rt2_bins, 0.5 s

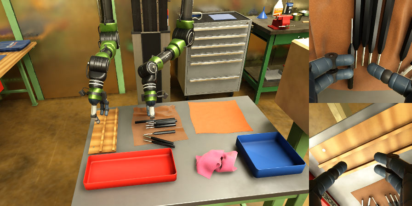R 558 -214 953, 0 1 -100, -97 23 0, 44, tips 0 -31 146, 12 30 147, -12 30 147. L 486 13 888, 4 0 -100, 99 14 4, 19, tips 0 18 130, 12 -17 131, -12 -17 130. Base. Camera 1395 76 1560, -84 -4 -54, -3 100 -4

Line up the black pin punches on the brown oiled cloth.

0 128 128 128 128 128 128 166 128 128 128 128 128 128 128 128 128 148 168 135 127 135 130 216 128 128 128 128 128 128 128 128 128 128 128 128
